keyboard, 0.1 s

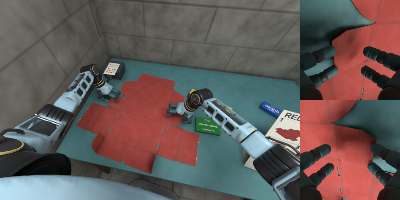R 140 641 355, -32 94 11, 89 34 -30, 59, tips 19 -36 119, 19 39 120, -19 39 120, -19 -36 119. L -218 650 473, 34 93 -11, 89 -36 -29, 38, tips 19 26 111, 19 -27 112, -19 -27 112, -19 26 111. Base. Head 17 54. Camera 1474, 0 81 59, 100 0 0

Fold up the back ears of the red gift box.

R> a3 r10 w1 i1 j3 x16 L> d4 r8 s2 k1 l1 x1 middle 0 1 0
